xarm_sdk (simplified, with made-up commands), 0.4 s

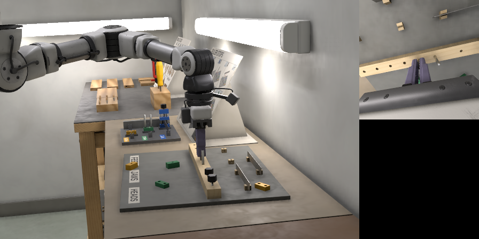R 720 -83 54, 0 0 -100, -6 -100 0, 5. Base. Camera 511 -1314 404, 12 97 -21, 99 -14 -5
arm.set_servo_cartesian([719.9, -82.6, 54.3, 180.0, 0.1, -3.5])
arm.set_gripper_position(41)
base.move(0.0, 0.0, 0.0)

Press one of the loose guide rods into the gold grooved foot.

arm.set_servo_cartesian([719.4, -81.8, 74.2, 180.0, 0.1, -3.5])
arm.set_gripper_position(0)
base.move(0.1, 0.0, 0.0)
